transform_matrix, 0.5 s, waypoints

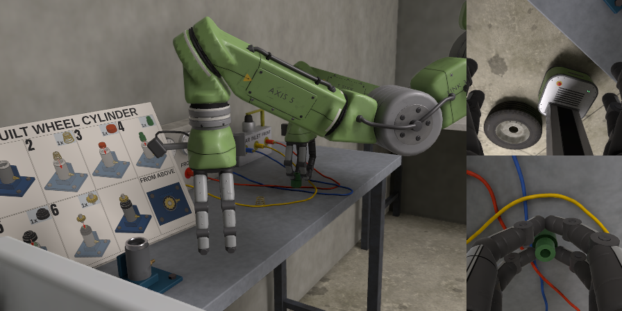R 463 -222 60, -1 0 -100, 28 96 0, 0, tips 19 -5 146, 18 8 146, -18 17 147, -18 -16 146. L 537 378 167, 0 0 -100, 28 -96 0, 126, tips 18 74 147, 18 -74 147, -18 -74 147, -18 74 147. Base. Camera 349 1034 453, 22 -94 -26, -97 -22 -4
right matrix: -0.959 0.283 -0.012 0.463 0.283 0.959 0.004 -0.222 0.013 0.000 -1.000 0.060; gripper: 0.000; thumb: 0.019 -0.005 0.146; index: 0.018 0.008 0.146; middle: -0.018 0.017 0.147; ring: -0.018 -0.016 0.146
left matrix: 0.960 0.278 -0.002 0.537 0.278 -0.960 -0.001 0.378 -0.003 0.000 -1.000 0.167; gripper: 0.126; thumb: 0.018 0.074 0.147; index: 0.018 -0.074 0.147; middle: -0.018 -0.074 0.147; ring: -0.018 0.074 0.147
base: 0.000 0.000 0.000

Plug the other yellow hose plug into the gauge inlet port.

right matrix: -0.959 0.283 -0.001 0.468 0.283 0.959 0.006 -0.222 0.003 0.005 -1.000 0.037; thumb: 0.019 -0.001 0.145; index: 0.018 0.003 0.144; middle: -0.018 0.012 0.145; ring: -0.018 -0.010 0.145
left matrix: 0.960 0.279 -0.002 0.536 0.279 -0.960 -0.002 0.378 -0.002 0.002 -1.000 0.168
